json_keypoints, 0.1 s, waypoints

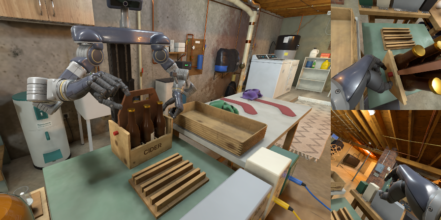R 593 -223 319, 51 67 -54, 41 36 84, 20, tips 15 22 124, 15 72 125, 6 44 74, -10 40 66, -21 39 60. L 402 47 140, -24 -69 -69, -88 -14 45, 24, tips 15 -22 124, 14 -78 125, 6 -44 73, -10 -41 63, -22 -40 56. Base. Camera 1034 -359 463, -78 51 -36, 53 85 3
{"right": {"points": [532.4, -303.7, 383.4, 584.9, -230.2, 301.8, 601.3, -215.5, 335.5], "thumb": [15.0, 22.5, 124.2], "index": [15.4, 71.9, 125.0], "middle": [6.5, 43.5, 73.8], "ring": [-9.7, 39.8, 66.2], "little": [-21.0, 38.8, 59.8]}, "left": {"points": [430.3, 129.0, 222.2, 382.7, 43.5, 149.4, 421.4, 49.9, 129.8], "thumb": [15.0, -22.1, 124.4], "index": [14.4, -77.7, 125.2], "middle": [5.9, -44.2, 72.9], "ring": [-9.7, -41.4, 63.3], "little": [-22.0, -39.9, 56.4]}, "base": [0.0, 0.0, 0.000]}

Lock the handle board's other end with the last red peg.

{"right": {"points": [532.0, -302.8, 384.1, 584.6, -229.3, 302.7, 600.8, -214.8, 335.9], "thumb": [15.7, 23.1, 124.2], "index": [15.4, 71.8, 124.9], "middle": [6.4, 43.7, 73.6], "ring": [-9.8, 39.8, 66.0], "little": [-20.8, 38.7, 59.9]}, "left": {"points": [426.2, 144.7, 224.7, 380.7, 58.9, 151.4, 416.8, 65.0, 133.1], "thumb": [15.1, -22.0, 124.4], "index": [14.7, -71.3, 125.2], "middle": [6.1, -43.7, 74.1], "ring": [-9.7, -41.4, 65.3], "little": [-21.6, -39.6, 57.8]}, "base": [-0.5, 0.2, 0.000]}
